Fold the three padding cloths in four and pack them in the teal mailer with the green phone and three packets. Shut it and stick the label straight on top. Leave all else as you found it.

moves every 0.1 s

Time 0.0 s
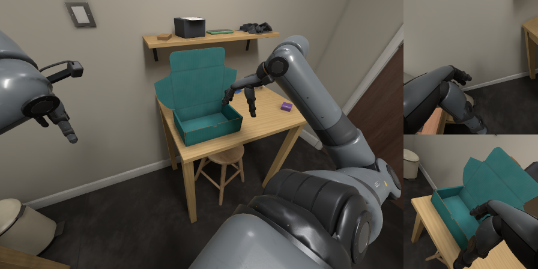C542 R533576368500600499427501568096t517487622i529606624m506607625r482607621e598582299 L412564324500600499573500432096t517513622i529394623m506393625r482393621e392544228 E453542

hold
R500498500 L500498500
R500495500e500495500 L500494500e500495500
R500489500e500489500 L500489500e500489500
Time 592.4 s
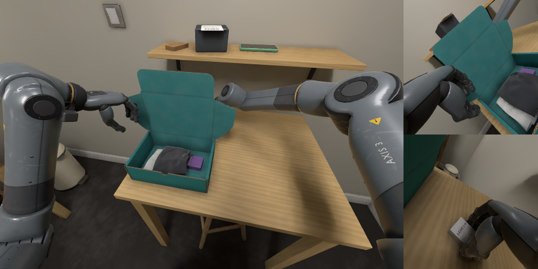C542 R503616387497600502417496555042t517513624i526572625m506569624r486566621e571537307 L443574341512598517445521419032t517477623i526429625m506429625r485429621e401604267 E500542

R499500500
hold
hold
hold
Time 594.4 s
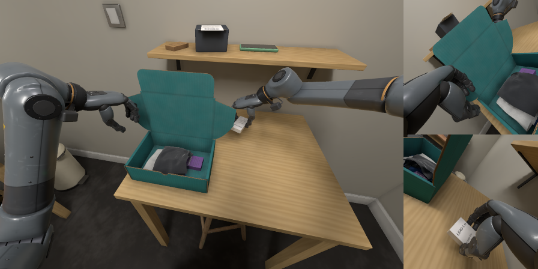C542 R541599374495600503409494542041t517512624i526571625m506568624r486565621e599529290 L443574341512598517445521419032t517477623i526429625m506429625r485429621e401604267 E500542

R532489476499497500500
R528490474499497500500
R521490474500497499500
R514490474500497499500
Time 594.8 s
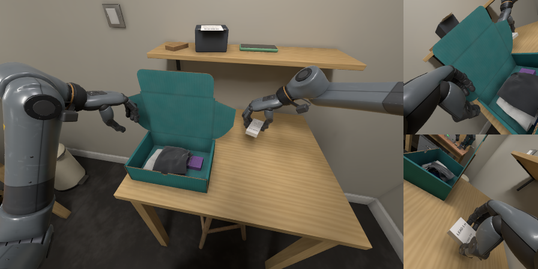C542 R552595363495600503408495538041t517512624i526571625m506568624r486565621e609526279 L443574341512598517445521419032t517477623i526429625m506429625r485429621e401604267 E500542

R505490473499496500500
R498491472499496500500e508492481 L499500500
R494491468499497499500
R492490463499497499500
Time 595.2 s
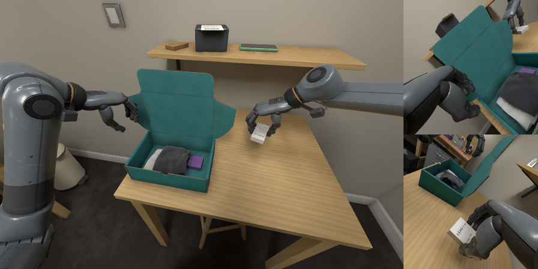C542 R551590350496600502406496533041t517512624i526571625m506568624r486565621e614523269 L443574341512598517445521419032t517477623i526429625m506429625r485429621e401604267 E500542

R492491460500496499500
R493492460499496500500
R494494463499496500500 L501500500
R493495468499496499500
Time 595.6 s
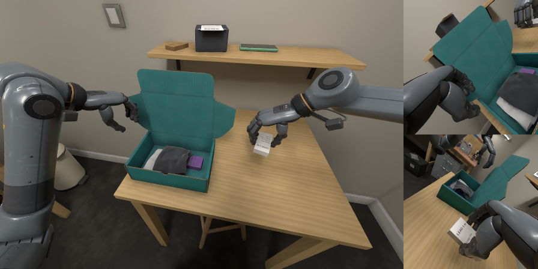C542 R548587333496600502404496528041t517512624i526571625m506568624r486565621e619524258 L443574341512598517445521419032t517477623i526429625m506429625r485429621e401604267 E500542

R489497476
R484498483499498500500
R474499488 L499500500
R465499491500498499500
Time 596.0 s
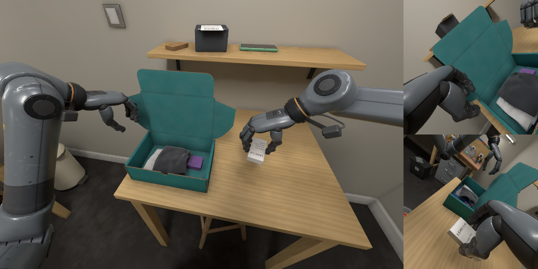C542 R539586326497600501403497525041t517512624i526571625m506568624r486565621e619524256 L442574341512598517445521419032t517477623i526429625m506429625r485429621e401604267 E500542

R459499494
R457499497500499500500
R459500500499499500500
R463500503499499500500
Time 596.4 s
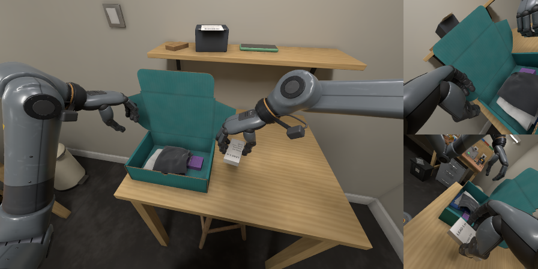C542 R521586325499600500403499523041t517512624i526571625m506568624r486565621e613519267 L442574341512598517445521419032t517477623i526429625m506429625r485429621e401604267 E500542

R466501506500499499500 L501500500
R467502508500499499500
R467504509500498499500
R469506509
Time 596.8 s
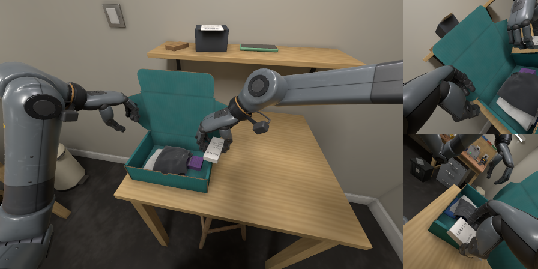C542 R507588329501600499402501521041t517512624i526571625m506568624r486565621e602515279 L443574341512598517445521419032t517477623i526429625m506429625r485429621e401604267 E500542

R472508508500499500500
R476508508501499500500
R482509506501499499500
R486510505
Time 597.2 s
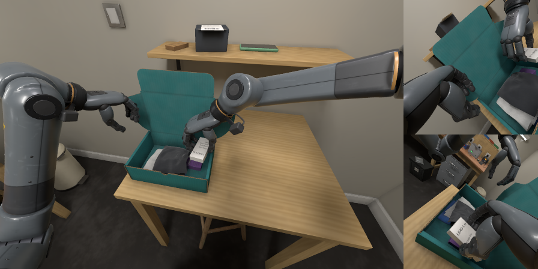C542 R497592332502600500402502520041t517512624i526571625m506568624r486565621e593515288 L443574341512598517445521419032t517477623i526429625m506429625r485429621e401604267 E500542

R489514504500500500500
R492518504
R495520504
R496519502
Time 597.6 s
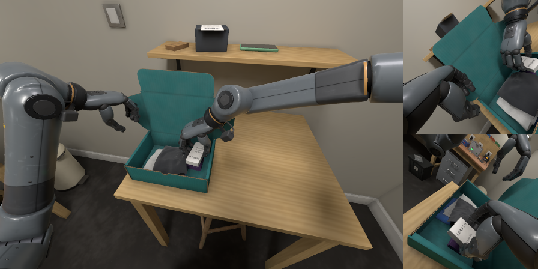C542 R494598333502600499402502520041t517512624i526571625m506568624r486565621e589517292 L443574341512598517445521419032t517477623i526429625m506429625r485429621e401604267 E500542

R498512501
R499504500 L499500499
Rt501514498m500495499r500499500
hold
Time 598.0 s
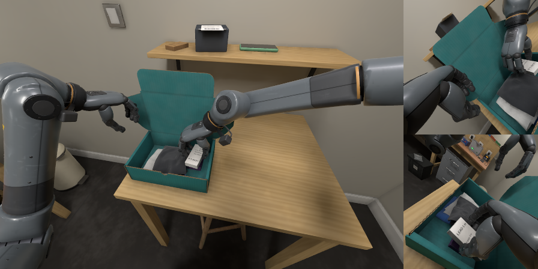C542 R493602333502600500402502520041t517512624i526571625m506568625r486565621e588519294 L442574341512598517445521419032t517477623i526429625m506429625r485429621e401604267 E500542

hold
hold
R500503501
R499507501500499500500
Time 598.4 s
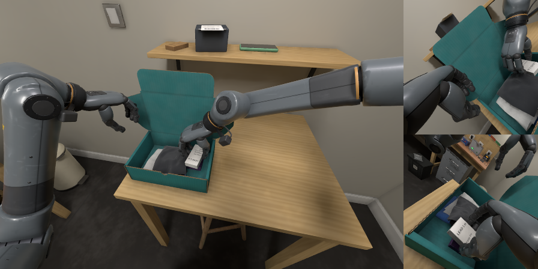C542 R493603334502600500402502520041t517513623i526571625m506568625r486565621e588519294 L442574341512598517445521419032t517477623i526429625m506429625r485429621e401604267 E500542

R499509501500499499500
R499509502
R498508502
R498508501500499499500
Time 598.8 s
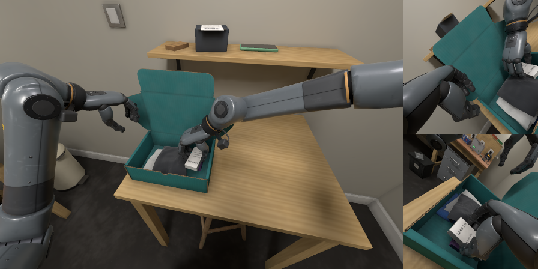C542 R493607334503600500402503519041t517513623i526571625m506568625r486565621e586521296 L442574341512598517445521419032t517477623i526429625m506429625r485429621e401604267 E500542

R499508501
R499508501
R499505501
R500502500
